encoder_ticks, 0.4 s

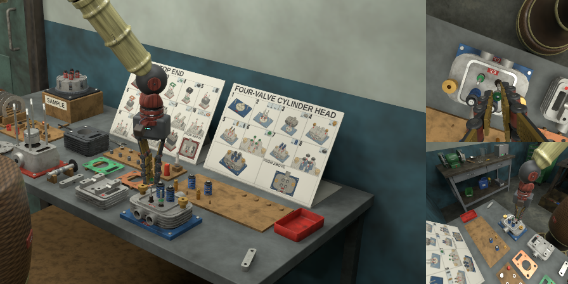R joints -13 9 36 99 0 35 -58, 521 117 139, 0 0 -100, -95 32 0, 12. Torso joints 252. Base. Camera 596 -1530 929, 5 92 -38, 100 -4 3
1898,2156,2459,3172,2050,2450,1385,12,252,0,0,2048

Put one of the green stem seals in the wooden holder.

1895,2268,2412,3036,2057,2523,1383,0,252,0,0,2048
